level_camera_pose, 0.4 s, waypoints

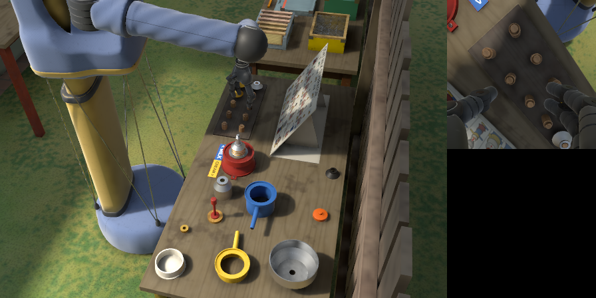R 33 1398 1730, 0 100 -1, -54 1 84, 80, tips 0 -52 177, 15 51 178, -15 51 178. Base. Camera 1507, -3 71 71, 100 4 0
R508850683500600499446501584080t500500500i500500500m500500500 B500500500

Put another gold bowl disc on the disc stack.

R503861720500600500443500582080
